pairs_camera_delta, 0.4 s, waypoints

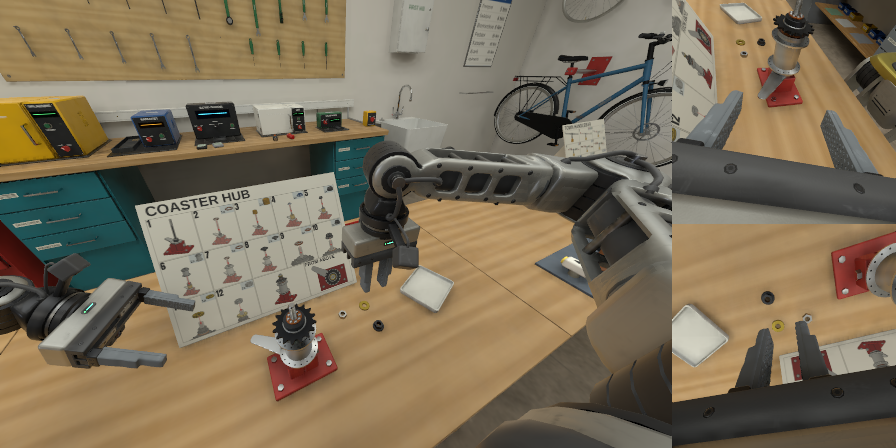R 68 103 404, 0 83 56, -93 21 -31, 24. L -257 166 354, 93 28 25, 6 56 -83, 79. Base. Camera 478, 0 -83 -56

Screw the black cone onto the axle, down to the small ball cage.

R: position x=+28 y=+90 z=+78 rotation rx=+0.2 ry=+0.1 rz=+0.0 | L: position x=+0 y=+1 z=+0 rotation rx=+0.0 ry=-0.1 rz=+0.0 | base forward=+0 left=+0 turn_left=+0.0
